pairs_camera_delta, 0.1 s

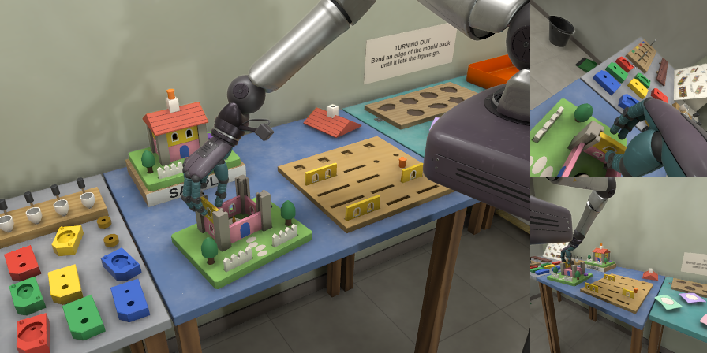R -114 58 1020, 3 87 49, -82 31 -49, 24, tips 15 27 125, 24 66 126, 7 66 125, -10 40 66, -22 40 59. Base. Camera 671, -4 -85 -52

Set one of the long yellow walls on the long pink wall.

position x=+1 y=-22 z=-11 rotation rx=+0.0 ry=+0.5 rz=+0.2 grip=+1 thumb thumb_x=+0 thumb_y=-1 thumb_z=+0 index index_x=+0 index_y=+0 index_z=+0 middle middle_x=+0 middle_y=+1 middle_z=+0 ring ring_x=+0 ring_y=+0 ring_z=+0 little little_x=+1 little_y=-1 little_z=+1 | base forward=+0 left=+0 turn_left=+0.0
